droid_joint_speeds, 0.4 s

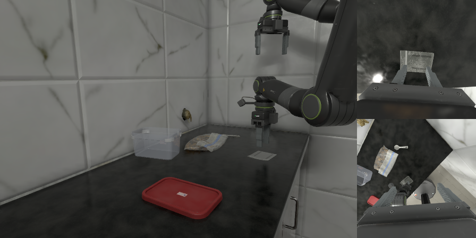R joints 80 -19 42 7 -116 37, 609 111 399, 0 0 -100, 0 -100 0, 110. L joints 13 0 89 1 -102 39, 475 217 56, 0 0 -100, 58 -81 0, 50. Torso joints 901. Camera -243 670 290, 97 -18 -17, -19 -98 -3

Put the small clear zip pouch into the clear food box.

[0.00, 0.00, 0.00, 0.00, 0.00, 0.00, 0.00, -0.02, 0.00, -0.26, 0.00, 0.28, -0.03, 0.55, 0.000]
